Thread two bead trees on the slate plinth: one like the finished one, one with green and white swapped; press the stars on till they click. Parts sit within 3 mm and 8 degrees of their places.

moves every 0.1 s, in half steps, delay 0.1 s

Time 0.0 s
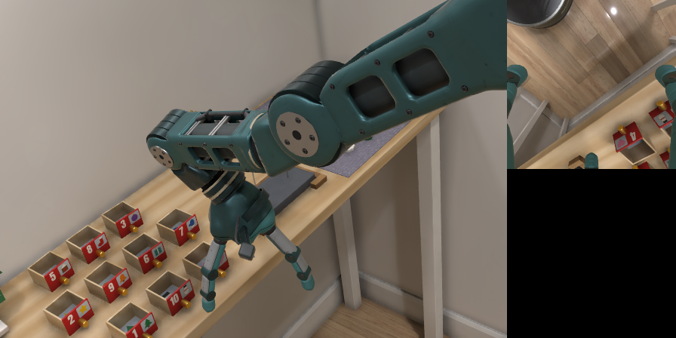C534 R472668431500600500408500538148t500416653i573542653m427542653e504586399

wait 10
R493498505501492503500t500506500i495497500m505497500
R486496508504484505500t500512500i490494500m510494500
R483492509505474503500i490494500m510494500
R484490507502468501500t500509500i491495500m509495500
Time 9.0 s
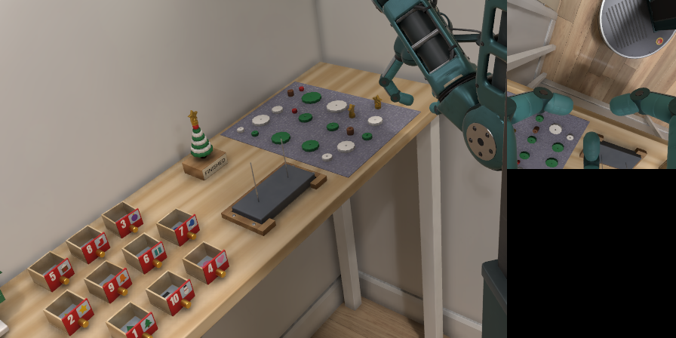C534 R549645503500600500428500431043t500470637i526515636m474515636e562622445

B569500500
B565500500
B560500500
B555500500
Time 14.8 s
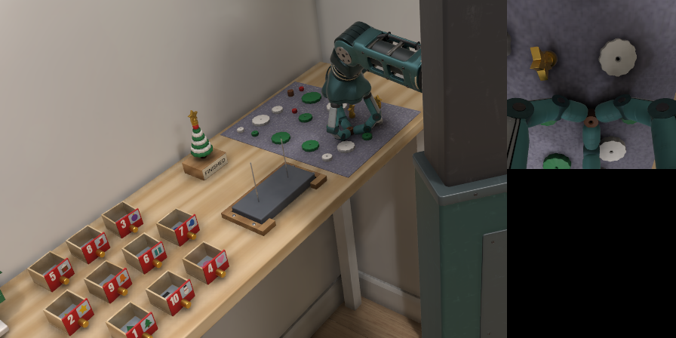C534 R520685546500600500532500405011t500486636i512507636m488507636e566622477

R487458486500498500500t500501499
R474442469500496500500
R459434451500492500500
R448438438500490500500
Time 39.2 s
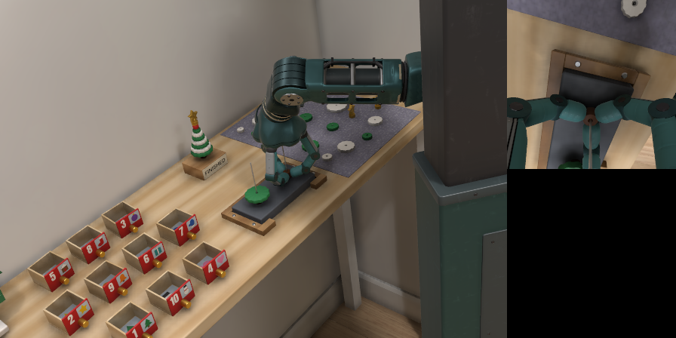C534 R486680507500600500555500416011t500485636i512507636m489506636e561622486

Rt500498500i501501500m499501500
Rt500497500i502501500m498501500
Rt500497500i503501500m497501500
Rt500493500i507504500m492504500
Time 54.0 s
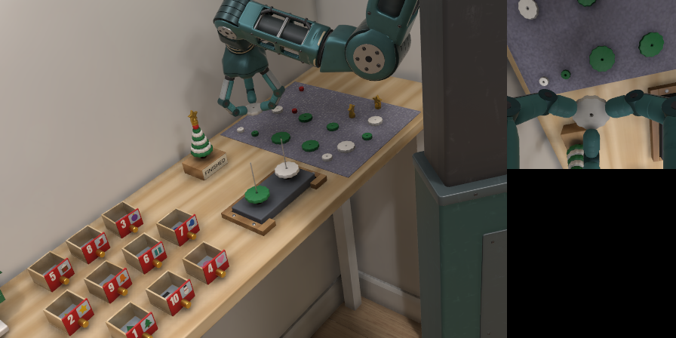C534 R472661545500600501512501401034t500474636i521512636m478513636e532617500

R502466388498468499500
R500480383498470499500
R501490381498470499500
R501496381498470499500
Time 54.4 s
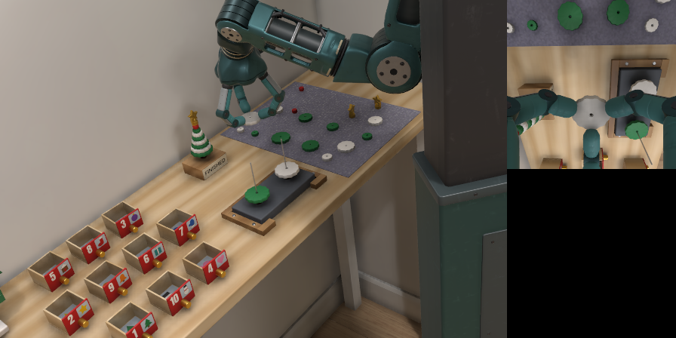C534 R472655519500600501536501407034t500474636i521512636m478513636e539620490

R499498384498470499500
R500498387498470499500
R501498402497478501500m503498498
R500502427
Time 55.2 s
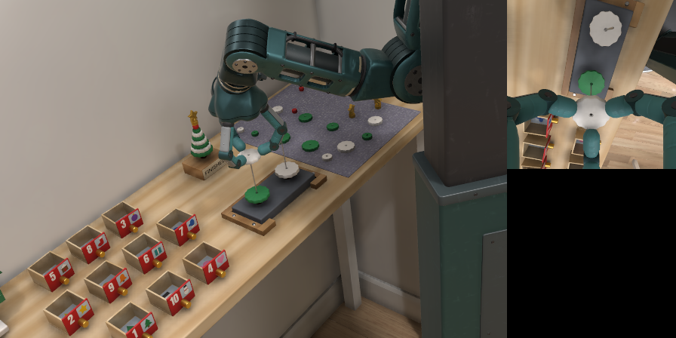C534 R472655491500600500554500416034t500474636i521512636m478513636e543621484

hold
R500506500
R498514499
R500516500m503498499
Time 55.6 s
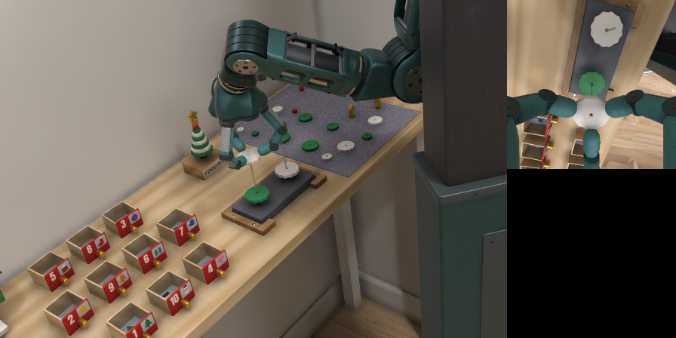C534 R472656491500600501555501416034t500474636i521512636m478513636e543621484

R500516500m503497499
R500522500m502497499
R500534500m502497498
R500544500m502497498
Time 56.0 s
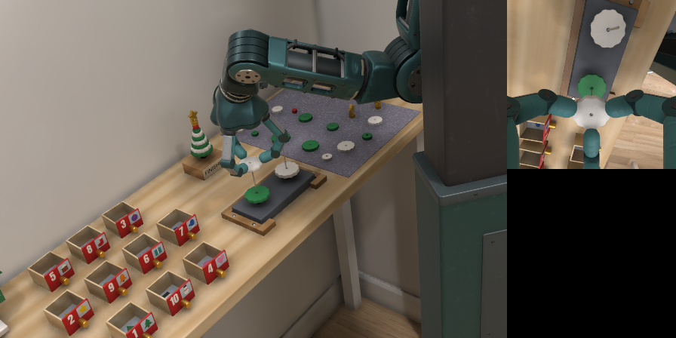C534 R472661491500600500555500416034t500474636i521512636m478512636e544621484

R500548500m502497498
R500550500m502497498
R500550500m502497498
R500536500m502497498
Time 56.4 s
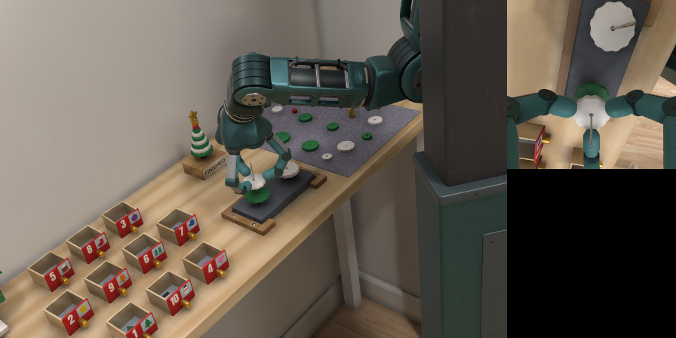C534 R472670491500600500555500416034t500474636i522512636m478512636e546621485

R500518500m502497499
Rm502497499
Rm502497499
R500500500m502497498
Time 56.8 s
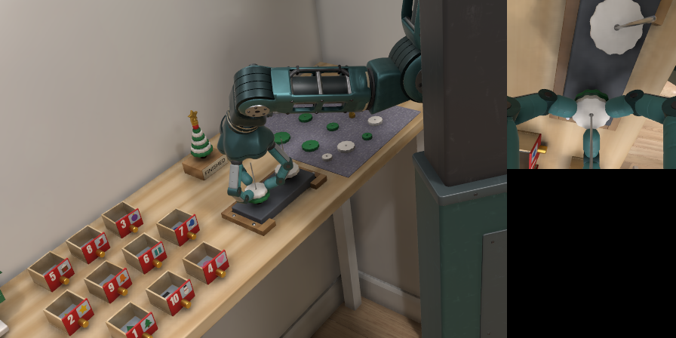C534 R472674491500600500555501416034t500474636i522512636m478512636e547621485

Rt500502499i498498498m502497498
Ri498498499m502498499
Rt500501500i499499500m501499500
Rt500499500i501500500m499500500
Rt500498500i501501500m499501500
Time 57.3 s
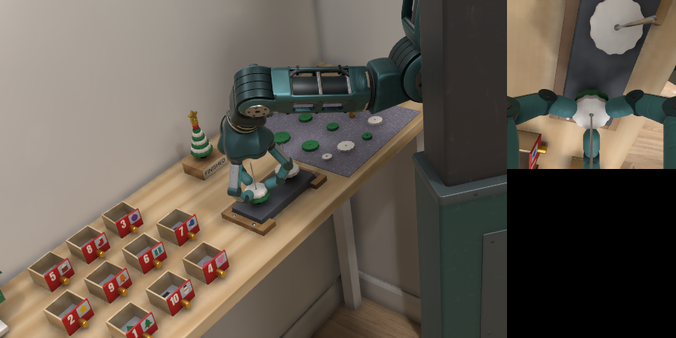C534 R472674491500600500555501416034t500474636i522512636m478512636e547621485

Rt500497500i502501500m498501500
Rt500494500i506503500m494503500
Rt500491505i509505505m491505505
hold
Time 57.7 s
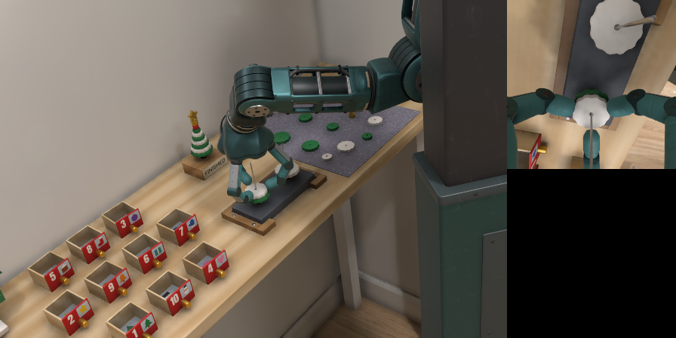C534 R472674491500600500555501416039t500471636i524514636m476514636e547621485

hold
hold
R500496500
R500478500
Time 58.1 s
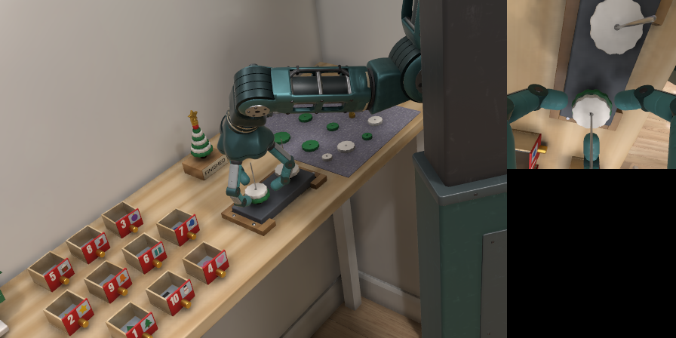C534 R472674491500600500555501416055t500464641i531518641m469518641e547621485

R500452500
R501422510
R504408525498498499500
R510430559498496499500
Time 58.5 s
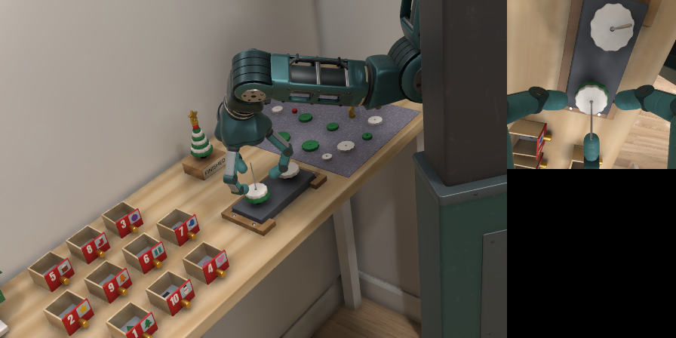C534 R472662492499600500555501416055t500464641i531518641m469518641e545621485

R517466595501496498500
R521492616
R522502619500498500500
R521522613500496500500
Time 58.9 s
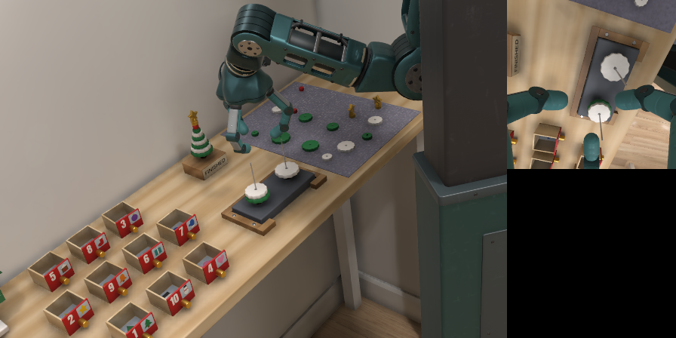C534 R475655511500600500557500418055t500464641i531518641m469518641e547621489

R519540608502496501500
R519558600
R516566597502498501500
R515572594502496501500
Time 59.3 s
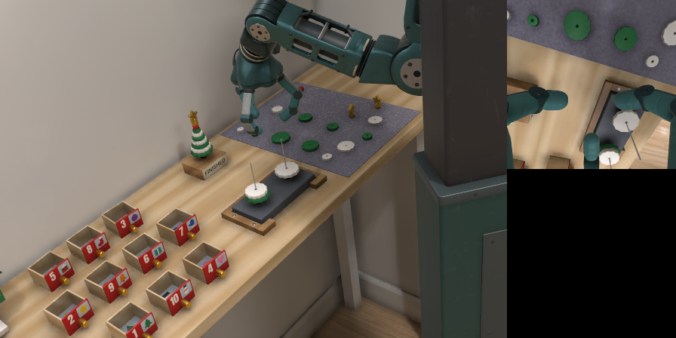C534 R480664533500600499558500419055t500464641i531518641m469518641e548621492

R516570590502496501500
R512564567
R507552541
R502530517
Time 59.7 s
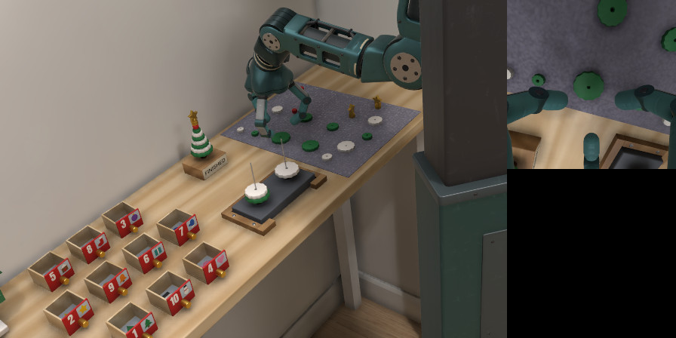C534 R483677549500600499560499420055t500464641i531518641m469518641e546621496

hold
hold
hold
hold
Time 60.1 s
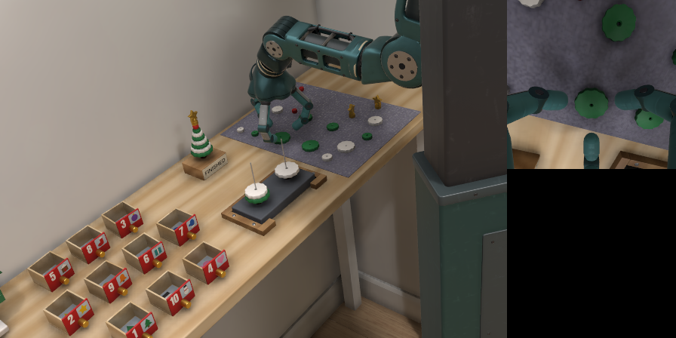C534 R483680550500600500560500420055t500464641i531518641m469518641e546621496

R501514498500496500500t500502498i498499496m503498496
R502526497t500506495i496497495m504497495
R502528497
R501516498500498500500i496498498m504498498
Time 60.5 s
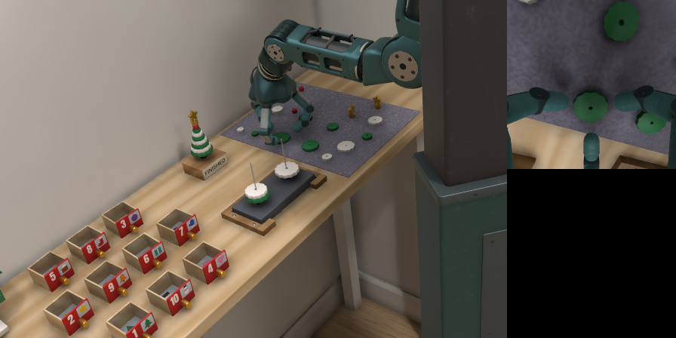C534 R483683550500600500561500421050t500466639i529517638m471517638e547621496

R500508500i496498500m504497500
Ri496498500
Rt500502500i496498500m504498500
Ri496497500m505497500
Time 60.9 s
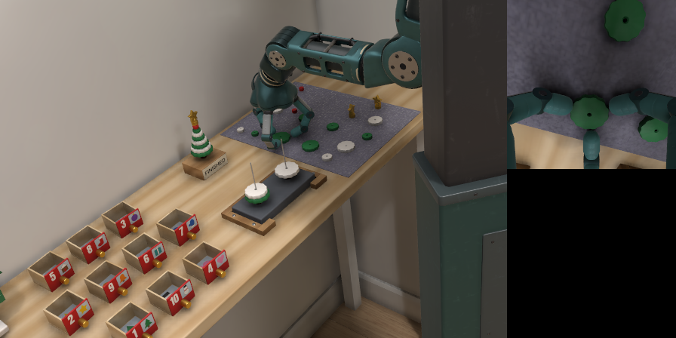C534 R483685550500600500562500422041t500470636i524514637m476514637e547621496

Rt500504500i496497500
Rt500505500i496497500m504497500
Rt500501500i499499499m501499499
R501498498t500502499i496498497m504498497
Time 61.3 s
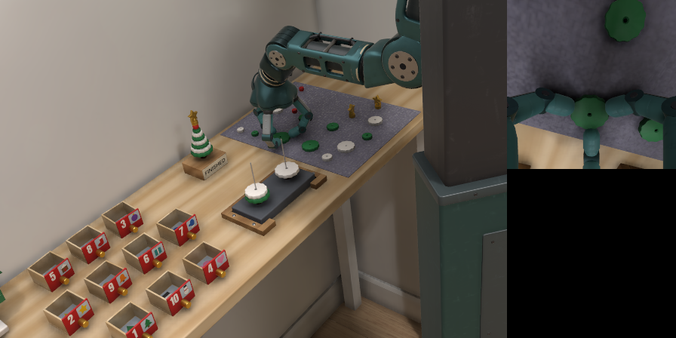C534 R483685550500600500562500422035t500472637i522512637m479512637e546621496

R501488498t500502498
R501472494t500504499i495497498m505497498
R501448482500502500500
R503432463500504500500t500504498
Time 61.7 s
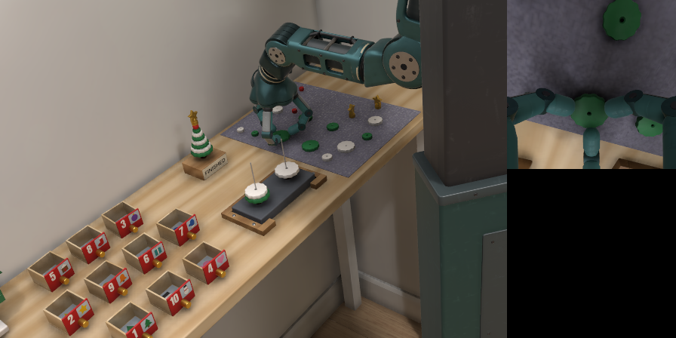C534 R483682549500600500562500422034t500472636i521512636m480512636e547621495

R505426443500506500500
R506428430
R507430423500504500500
R505432422498506499500
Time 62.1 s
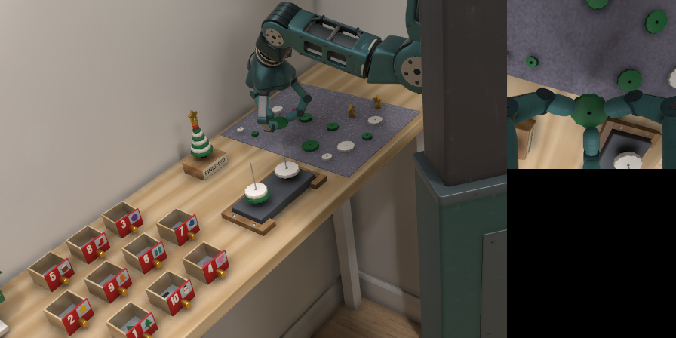C534 R484668539500600501560501420033t500472637i521512637m480512637e551622491

R506444416498506499500
R507456412498506499500
R508476410
R506492413498504499500
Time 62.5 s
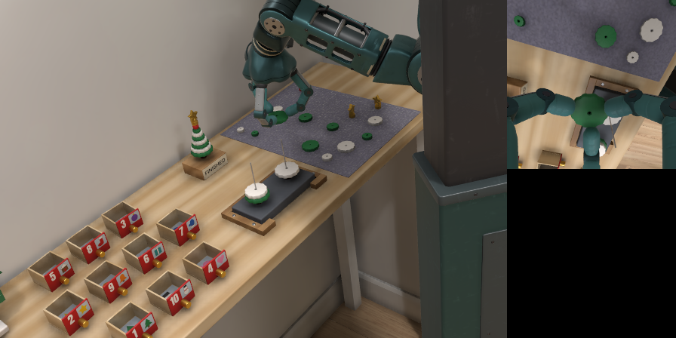C534 R485656522499600501556501417033t500472637i521512637m480512637e554622488

R505502431
R505504455
R503502479
hold
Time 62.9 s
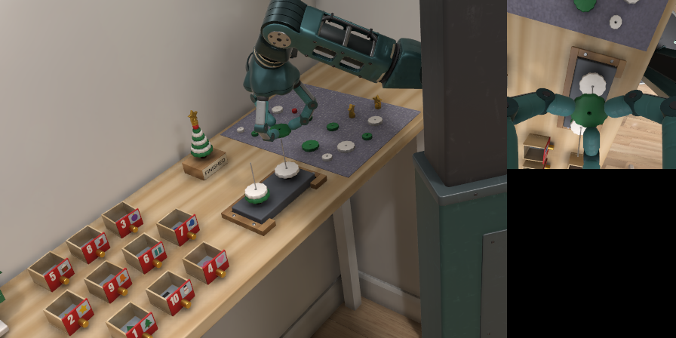C534 R486655507500600500555501416033t500472637i521512637m480512637e557622487

hold
hold
R498506499
R497512498
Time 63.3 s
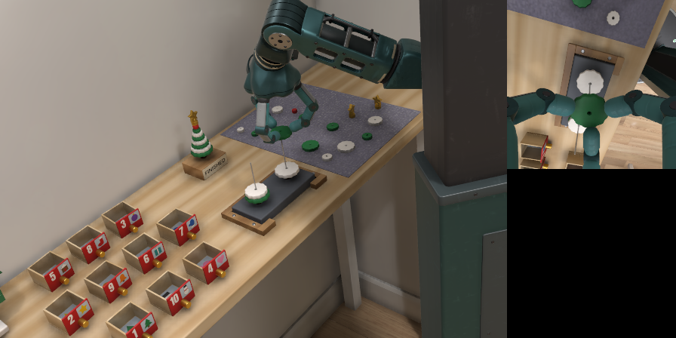C534 R486655507500600500555500416033t500472637i521512637m480512637e557622487

R498514499
R500516500
R500524500
R500534500
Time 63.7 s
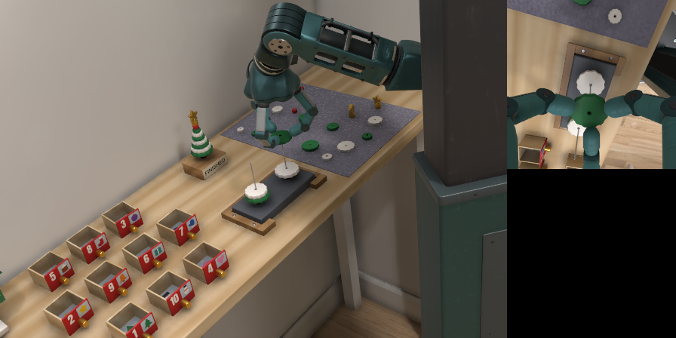C534 R486658506500600500555500417033t500472637i521512637m480512637e558622486

R500542500
R500548500
R500552500
R500550500
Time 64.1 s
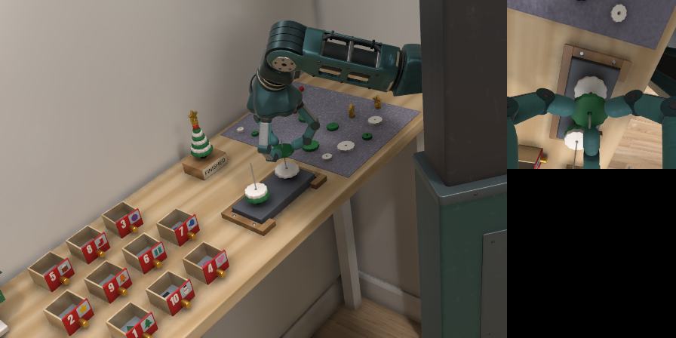C534 R486666506500600500555500417033t500472637i521512637m480512637e560622486

R500534500
R500518500
hold
hold
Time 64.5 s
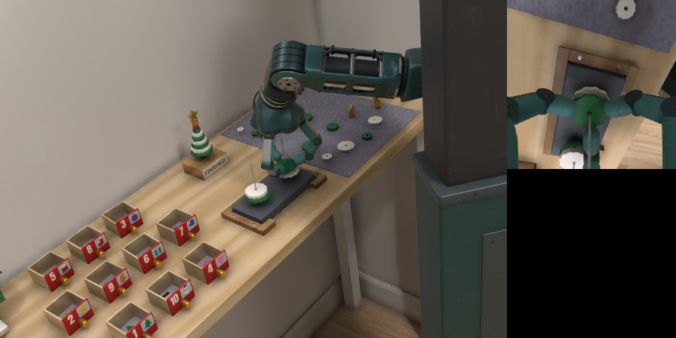C534 R486674506500600500555500417033t500472637i521512637m480512637e561622486

hold
Rt500502499i498499499m502499499
Rt500499500i499500500m501500500
Ri501501500m499501500
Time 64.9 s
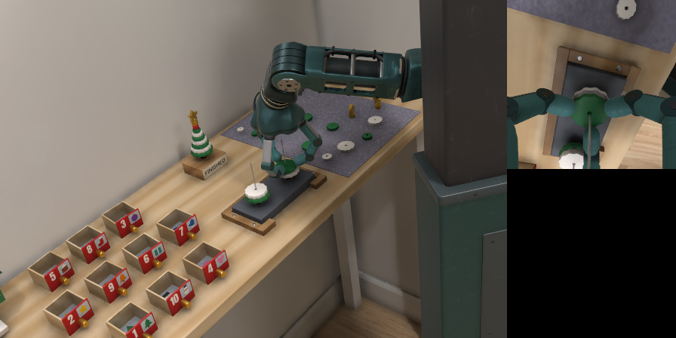C534 R486674506500600500555500417033t500472637i521512637m480512637e561622486

Rt500498500i502501500m498501500
Rt500497500i503502500m497502500
Rt500494502i507504501m492505501
Ri507504501
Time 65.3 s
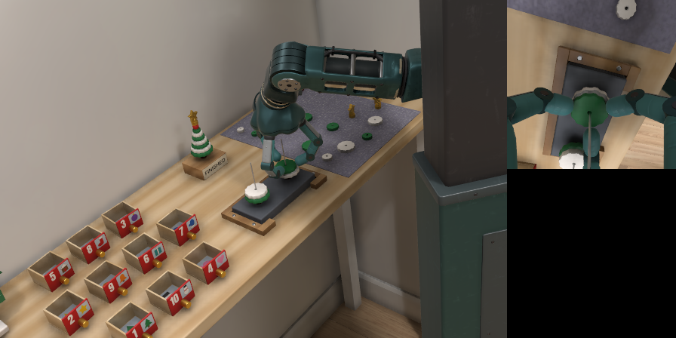C534 R486674506500600500555500417040t500469637i524514637m477513637e561622486

Rt500497501
hold
hold
R500492500
R500476500t500501500
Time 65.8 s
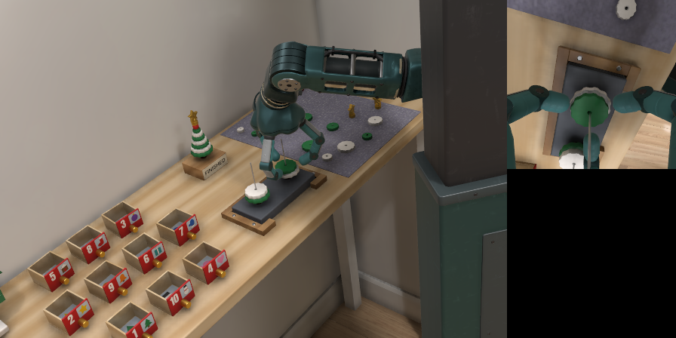C534 R486674506500600500555500417050t500466638i529517638m471517638e561622486

R501450503
R502424504
R508422523
R520440553501498498500
